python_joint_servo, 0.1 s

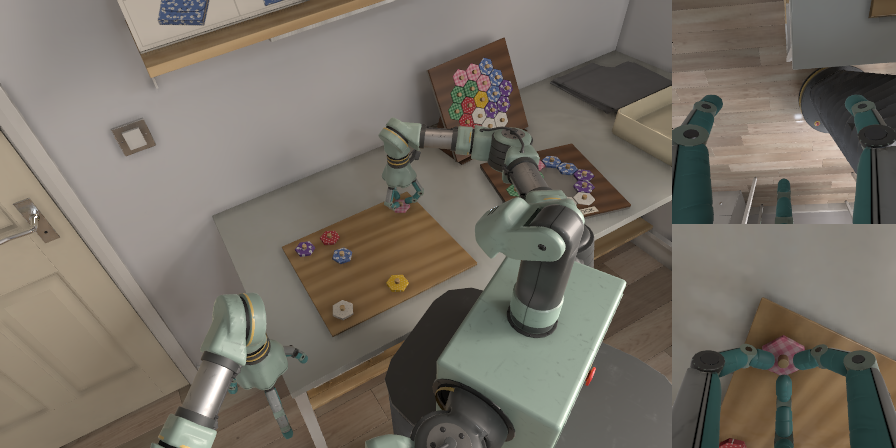R joints 79 57 -76 82 -135 115 17, 531 -419 827, 0 0 -100, -86 51 0, 23, tips 0 -20 133, 17 10 133, -17 10 133. L joints 96 56 -75 127 -122 131 -64, 375 252 959, 0 0 -100, 0 -100 0, 142, tips 0 82 147, 71 -41 147, -71 -41 147. Torso joints 263. Base. Camera -57 435 1781, 51 -50 -70, -78 -61 -14
right.servo_j([1.371, 0.989, -1.319, 1.433, -2.358, 2.004, 0.300])
right.gripper.move(0.023)
right.move_thumb(0.000, -0.020, 0.133)
right.move_index(0.017, 0.010, 0.133)
right.move_middle(-0.017, 0.010, 0.133)
left.servo_j([1.683, 0.971, -1.304, 2.215, -2.130, 2.284, -1.115])
left.gripper.move(0.142)
left.move_thumb(0.000, 0.082, 0.147)
left.move_index(0.071, -0.041, 0.147)
left.move_middle(-0.071, -0.041, 0.147)
torso.move(0.263)
base.move(0.000, 0.000, 0.000)

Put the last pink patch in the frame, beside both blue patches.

right.servo_j([1.350, 0.987, -1.313, 1.432, -2.357, 1.983, 0.312])
